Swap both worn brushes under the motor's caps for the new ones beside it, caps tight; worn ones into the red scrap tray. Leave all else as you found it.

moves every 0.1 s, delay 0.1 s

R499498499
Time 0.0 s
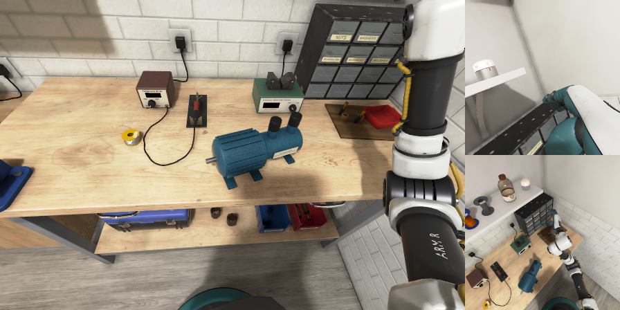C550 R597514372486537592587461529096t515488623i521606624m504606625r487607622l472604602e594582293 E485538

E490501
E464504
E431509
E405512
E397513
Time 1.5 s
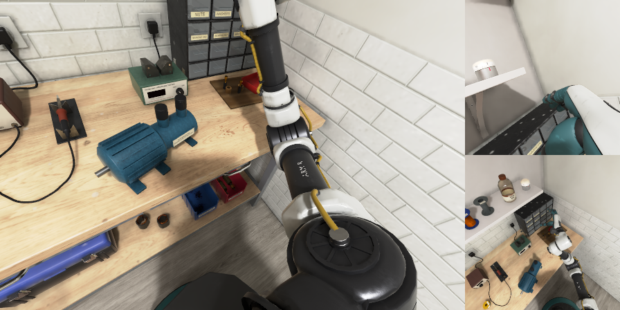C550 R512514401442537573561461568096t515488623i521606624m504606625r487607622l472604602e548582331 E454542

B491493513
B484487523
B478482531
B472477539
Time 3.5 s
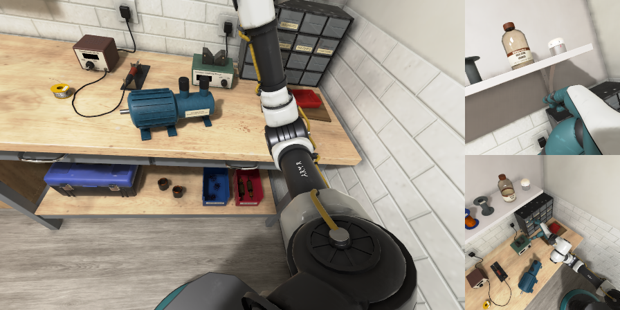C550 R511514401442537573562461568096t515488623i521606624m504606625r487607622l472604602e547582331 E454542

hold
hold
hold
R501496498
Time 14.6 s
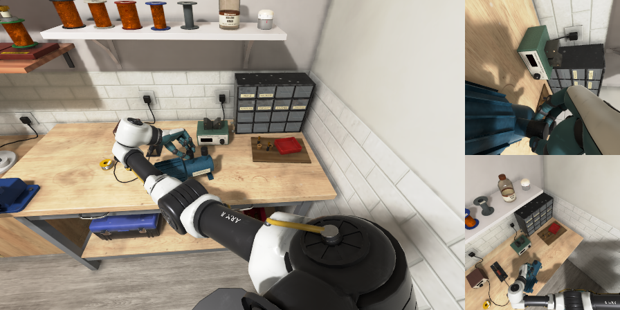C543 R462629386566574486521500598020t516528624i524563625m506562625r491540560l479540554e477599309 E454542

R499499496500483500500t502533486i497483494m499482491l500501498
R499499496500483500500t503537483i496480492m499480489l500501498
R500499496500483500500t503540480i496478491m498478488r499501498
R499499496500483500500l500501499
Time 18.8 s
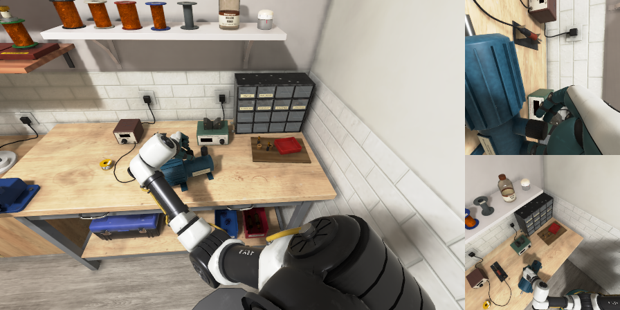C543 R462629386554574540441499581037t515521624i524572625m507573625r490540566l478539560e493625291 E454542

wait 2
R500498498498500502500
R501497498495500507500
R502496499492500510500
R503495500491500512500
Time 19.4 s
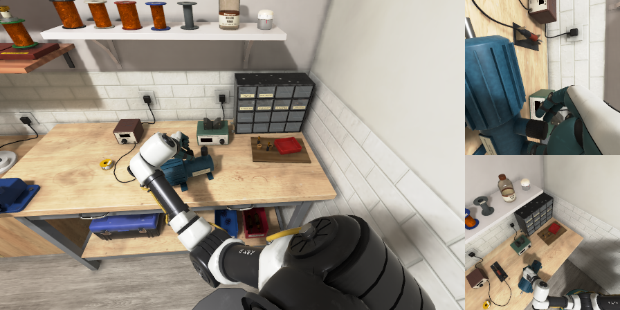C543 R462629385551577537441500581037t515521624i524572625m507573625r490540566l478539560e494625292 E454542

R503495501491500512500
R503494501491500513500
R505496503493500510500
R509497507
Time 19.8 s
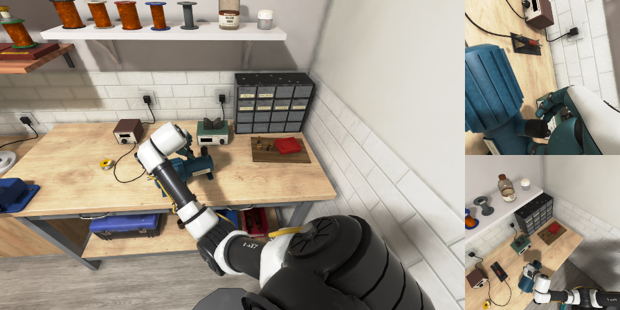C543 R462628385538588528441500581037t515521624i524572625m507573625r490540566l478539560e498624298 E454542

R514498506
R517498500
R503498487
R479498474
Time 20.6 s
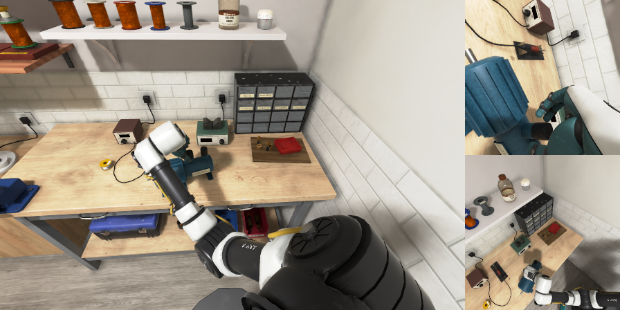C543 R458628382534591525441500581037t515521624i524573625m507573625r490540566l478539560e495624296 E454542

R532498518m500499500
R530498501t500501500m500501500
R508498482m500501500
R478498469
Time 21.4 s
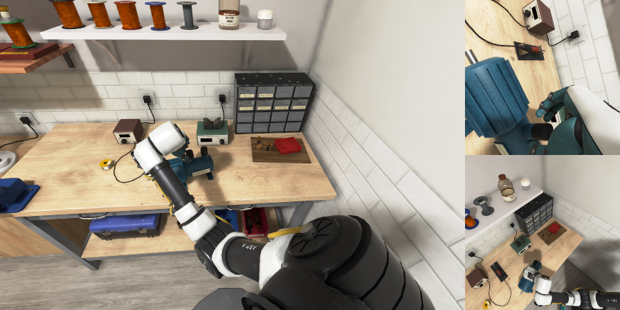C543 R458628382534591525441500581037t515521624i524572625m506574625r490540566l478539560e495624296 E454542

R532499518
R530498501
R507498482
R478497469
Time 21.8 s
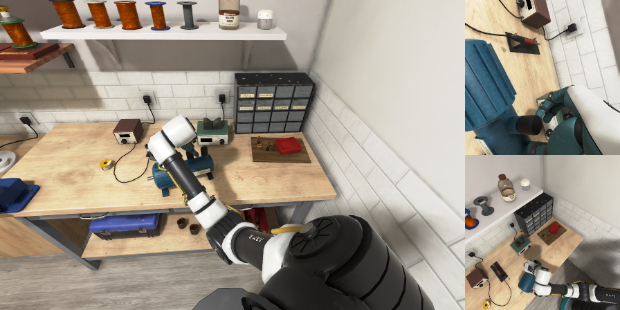C543 R466628388534591525441500581037t515521624i524572625m506572625r490540566l478539560e503624302 E454542

R465498476
R471499496
R495499516m500495499
R519498526m500499500
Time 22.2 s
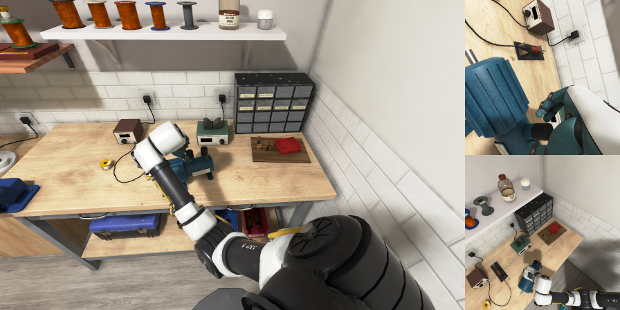C543 R458628382534591525441500581037t515521624i524572625m506573625r490540566l478539560e495624296 E454542

R532499518
R530498501
R507498482
R478497469
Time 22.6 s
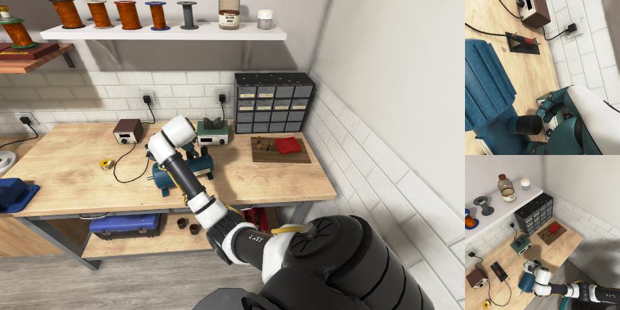C543 R466628388534591525441500581037t515521624i524572625m506572625r490540566l478539560e503624302 E454542

R464498476
R470499496
R494499516m500496499
R519498527
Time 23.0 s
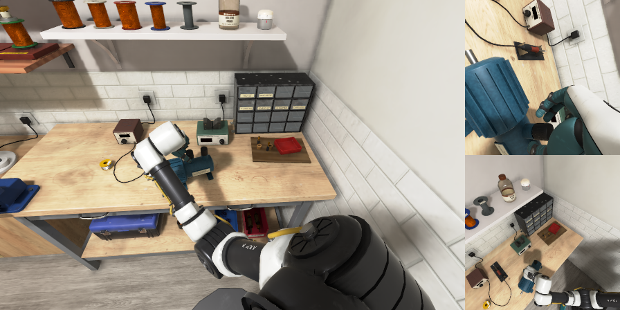C543 R458628382534591525441500581037t515521624i524572625m506573626r490540566l478539560e495624296 E454542

R524498516
R511498497
R496498486
R493498487
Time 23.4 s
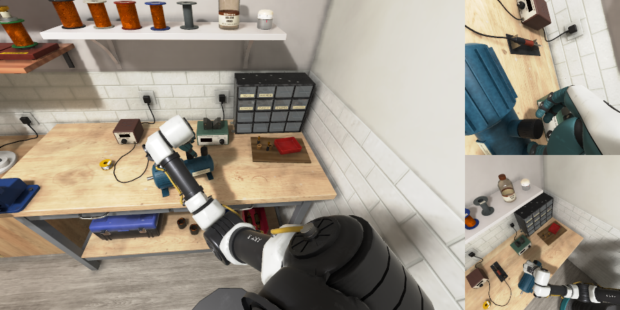C543 R463628388534591525441500581037t515521624i524572625m506572625r490540566l478539560e500623301 E454542

hold
hold
hold
hold
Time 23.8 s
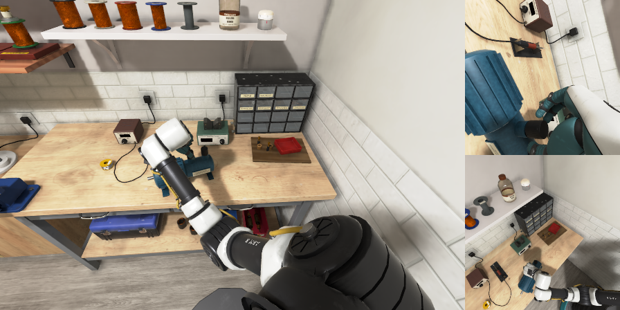C543 R462628386534591525441500581036t515521624i524572625m506572625r490540566l478539560e499624300 E454542

R501498500
R504497504
R509497508
R515497505
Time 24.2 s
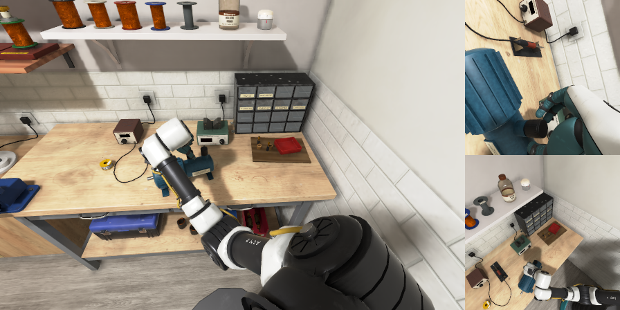C543 R463628386534591525441500581036t515521624i524572625m506572625r490540566l478539560e499624300 E454542

R515498497
R495498482
R472498474
R466498485
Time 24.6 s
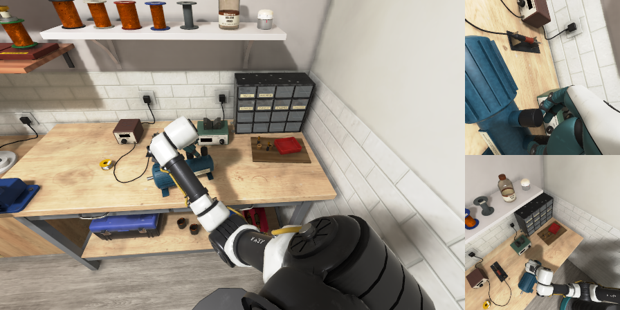C543 R466627386534591525441500581037t515521624i524573625m506572625r490540566l478539560e502625300 E454542

R478498504i500496500
R504498521i500499500
R523499524
R520499510
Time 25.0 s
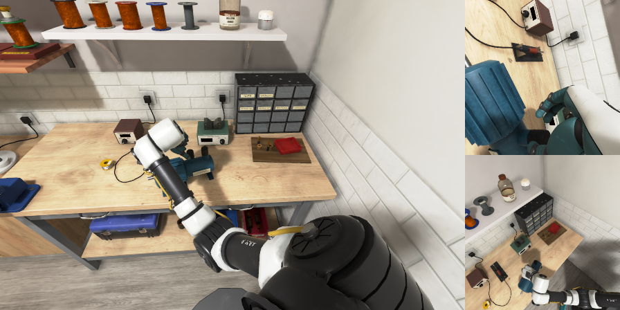C543 R459627386535590525441500581036t515521624i524572625m506572625r490540566l478539560e496622300 E454542

R505498493
R494498485
hold
hold
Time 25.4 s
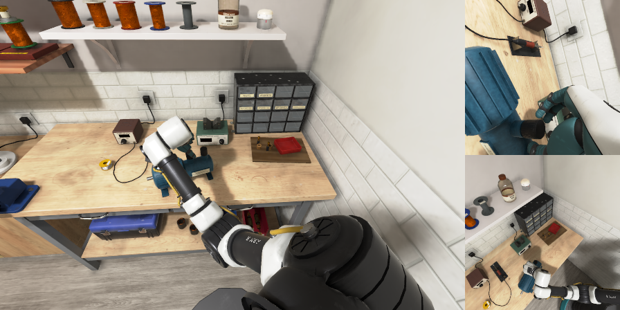C543 R462627386534591525441500581036t515521624i524572625m506572625r490540566l478539560e498623300 E454542

hold
hold
hold
R499500500500518500500t500504500i500496500m500495500
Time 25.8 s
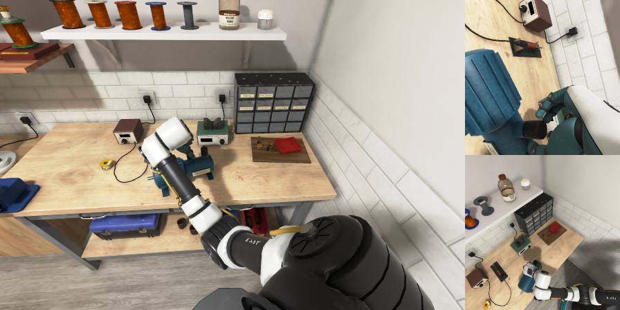C543 R462627386534591525441500581036t515521624i524572625m506572625r490540566l478539560e499623300 E454542

R498500501500533500500
R497500501500534500500t500504500i500496500m500495500
R499498500501523500500t500503500i500496500m500495500
R501498500501513500500t500503500i500496500m500495500
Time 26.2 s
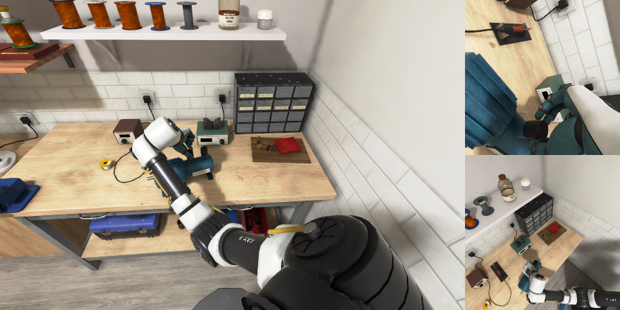C543 R462628386540591513468500595028t515525624i524568625m506567625r490540566l478539560e492620301 E454542

R501498499t500499500i500496500m500495500
R500498498500491500500t500498500i500495500m500495500
R500498497500474500500i500501500m500495500
R502499495500457500500t500504500i499498500m500498499
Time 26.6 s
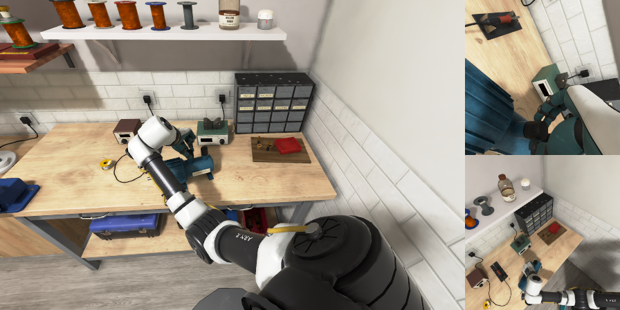C543 R462628386541591510477500597024t515524624i524564626m506562626r490540566l478539560e491618301 E454542

R503498494500447500500t501512498i499495498m500496497r500500498l501500498
R502498494500445500500t501518495i499491497m500493496r500500497
R502497496500447500500t501517495i499489497m500492496r500500497l501500497
R502497496500449500500t501515496r500500497
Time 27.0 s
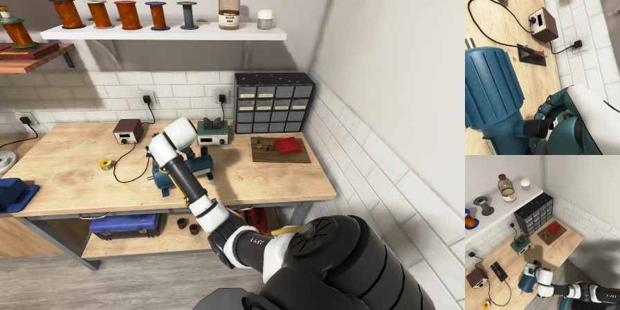C543 R463628386528591532425500566020t516528624i524565626m506561625r490540564l479539558e506625302 E454542

R503497496500450500500i498489497r500500497l501500497
R503497496499451500500r500500497
R504497497499450500500r500500497l500500498
R505496498499448500500r500500497l500500498
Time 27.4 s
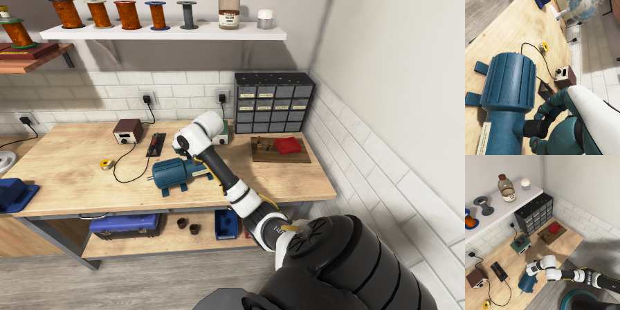C543 R462628386504590543400501507019t515528624i524564626m506560625r490540561l480539555e527622312 E454542

R505496499499445501500
R506495500499443500500r499501498l500501498
R505495500499447500500
R505495500499456500500
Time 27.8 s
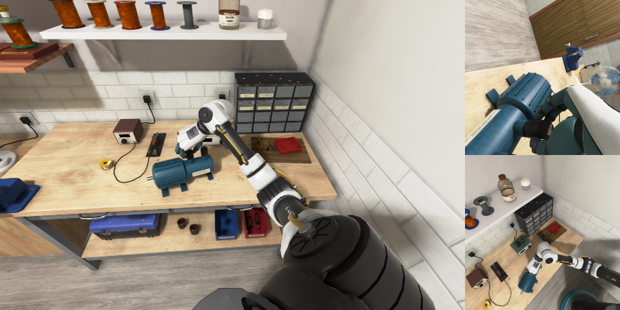C543 R462628386475590535419501441019t515529624i524565626m506561625r490540558l479540553e533611324 E454542

R504495500499472500500r500501499l500501499
hold
R503495499500496499500
Rr500502499l500501500
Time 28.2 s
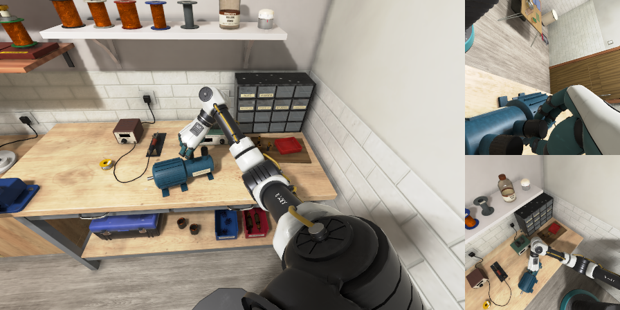C544 R463628385462590521451500413019t515529624i524565626m506561625r490541556l478541551e524603330 E454542

hold
hold
R503496498t501509498i499493498m500495498
R503497498t500502500i500499500m500499500r500499500
R503498499500503499500t500498500i500502500m500502500
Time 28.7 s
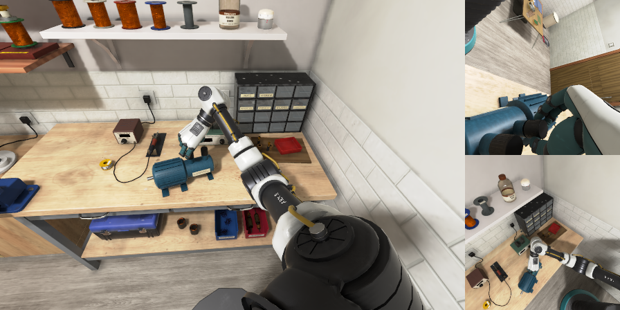C543 R462628385462590520452500412020t515528624i524564626m506561625r490543556l478542551e523603330 E454542

R503499499500506499500t500497500i500504500m500504500
R502499498500516499500t500493499i500507499m500510499r500499502l500499501
R501499498500526499500t500495500m500510499r500497503l501498503
R499499497500538500500t500498500i500503500r500499505l501498506
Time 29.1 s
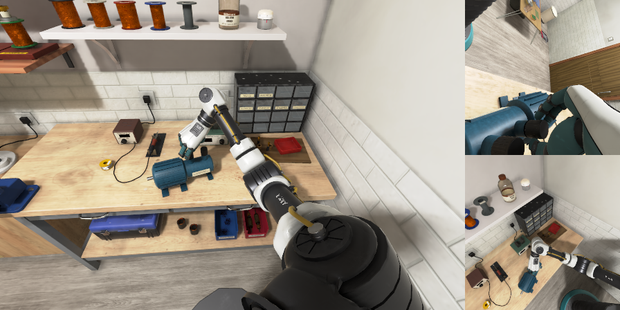C543 R463628386465591523445500416029t515524624i524569626m506567626r490542556l478542551e526604329 E454542

R497498497500547500500m500502500l500500504
R496498496500552501500m500499500r500500503l500500502
R495497497500553501500r500500502l500500502
R495498498501551501500r500500502
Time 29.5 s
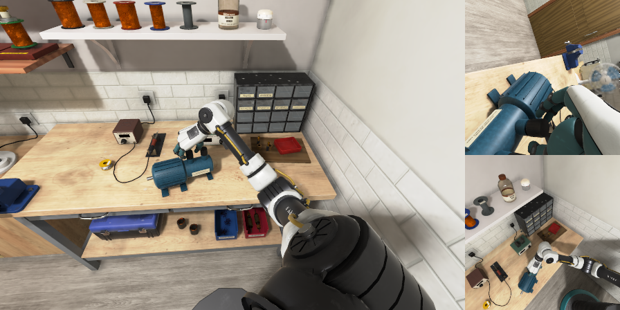C543 R462628386483591538409501459036t515522624i524572626m506573625r490540562l478540556e535614322 E454542

R495498499500551500500r500500502
R496499499500551500500r500500502l500500501
R496499500500551499500r500500502
R497499500500551499500r500500502
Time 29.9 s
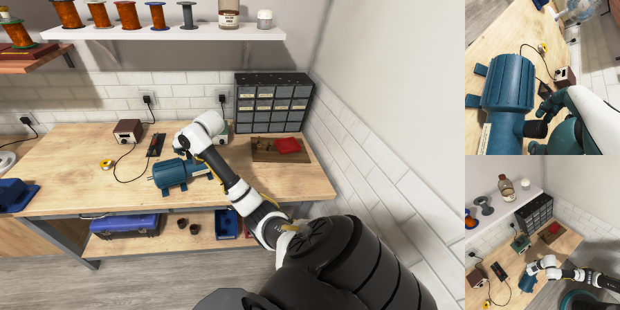C543 R462628386509591541403499523035t515522624i524572626m506572625r490540564l478540558e522624310 E454542

R497498500500551499500l501499501
R497498500500547499500
R497498500500539498500
R498498500500525498500
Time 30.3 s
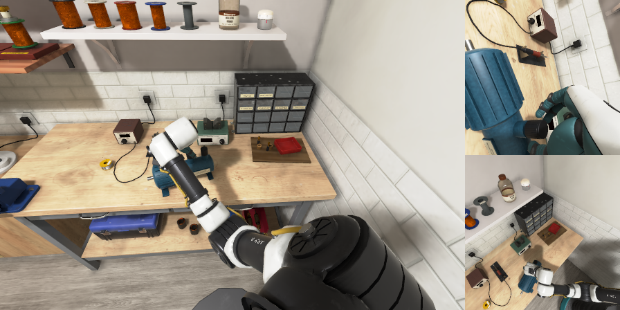C543 R462628386531591527437499577035t515522624i524572626m506572625r490540566l479539559e501624301 E454542

hold
hold
hold
hold
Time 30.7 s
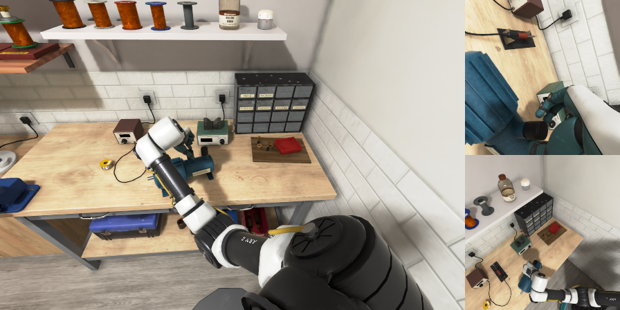C543 R462628386538591519455500589035t515522624i524572626m506572625r490540566l479539560e495622300 E454542

R500499499500509500500t500504500i500494499m500496500
R499499500500517500500i500494499
R499498500500520500500t500504500i500495500m500496500
R499498500501516500500t500504500i500497500m501496500
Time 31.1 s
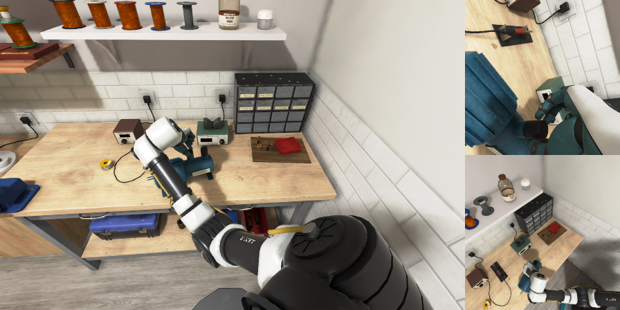C543 R462628386539591515464500593029t515525624i524568625m506569625r490540566l479539560e493620300 E454542

R500498499501511500500t500499500i500496500m501496500
Ri500496500m500496500
R500498498500490500500i500501500m500496500
R501498497500474500500m500496500
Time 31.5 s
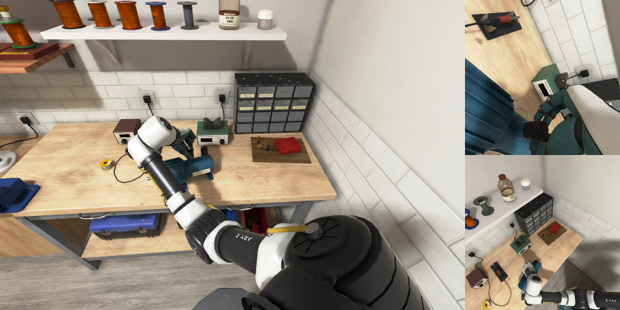C543 R462628386541591509480500598025t514525624i524564625m507564625r490540566l479539560e490618301 E454542

R502498495500457500500m500498500
R503498495500448500500t501507499i499496500m500498499r500500499l500500499
R503498495500445500500t501514497i499492498m499495497r500500497l500500498
R503498496500447500500t502518495i499489497m499493496l501500497
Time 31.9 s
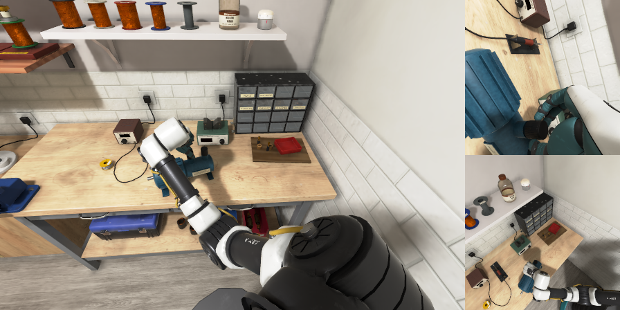C543 R462628386533591526438500578023t515526624i524565625m506562625r490540566l479539559e501624300 E454542

R502497496500449500500m500493497r500500497
R503497496500451500500t501516496i498488497m500492497r500500497l501501497
R503497496499451500500r500500497
R504497497499449500500r500500497l500500498
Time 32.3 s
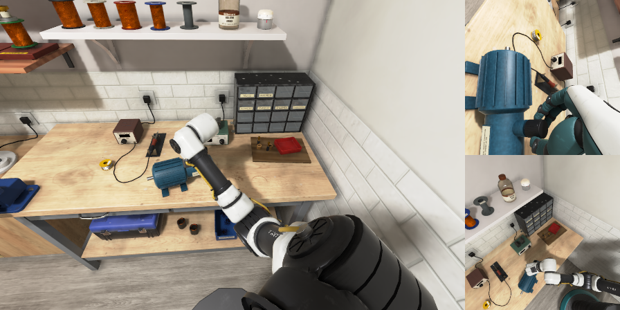C543 R462628386510590542403500523019t515529624i524565625m506561625r490540562l479539556e522624309 E454542

R505496498499448500500r500500497l500500498
R505496499499445500500
R505496500499443500500
R505495501499447501500r499501498l500501498
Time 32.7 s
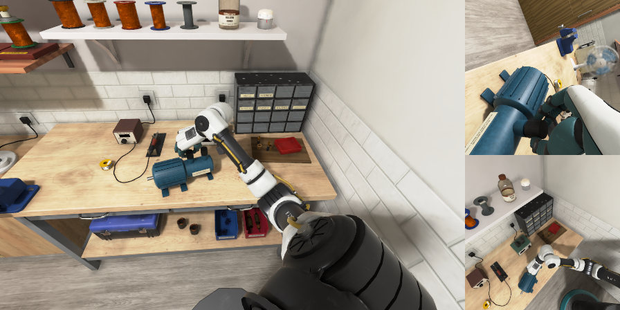C543 R462628385483590539410501457019t514529624i523565626m506561625r491540559l479540553e535614321 E454542

R504495501499456501500
R504495500499471500500
Rr500502499l500501499
hold
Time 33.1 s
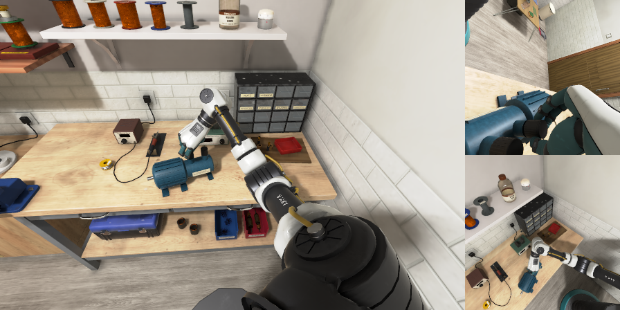C543 R462628385463590522449499414019t515529624i523565626m506561625r490541557l479541551e525603330 E454542

hold
R503497498t501510497i499493498m500495498
R503498498t500502500i500499500m500499500r500499500
R502498498500502499500t500498500i500502500m500502500
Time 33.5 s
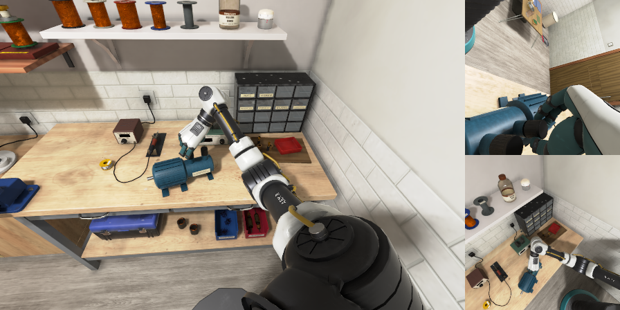C543 R463628385462590520451499413020t514528624i523565626m506561625r490542556l478542551e524603330 E454542

R502499499500506499500t500497500i500504500m500504500
R502499499500516499500t501493499i500508499m500509499r500500502l500499501
R500500498500526499500t501494500i500506499m500510499r500500504l500499504
R499499497500538499500t501497500i500503499m500507499r500499503l501498506
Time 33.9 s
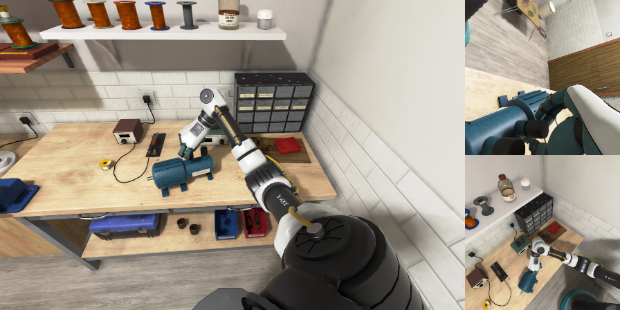C543 R463628386466591525441500419032t515523624i524571626m506569625r490541557l478541551e526604330 E454542

R497499496500546500500m501502500r500499506
R496498496500551501500t500501500i500499500m501499500l500500502
R495498496501552501500r500500504l500500502
R495497498501552501500
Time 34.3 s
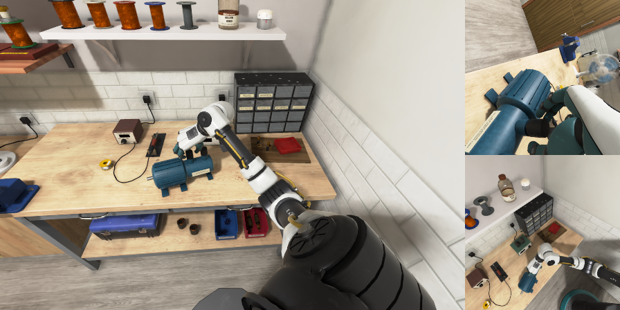C543 R462628386486591539406500466036t515521624i524572625m507572625r490540564l478540557e535614322 E454542

R495498499500551500500r500500502l501499502
R496498500500551500500l500500502
R496499500500550499500
R497499500500552499500
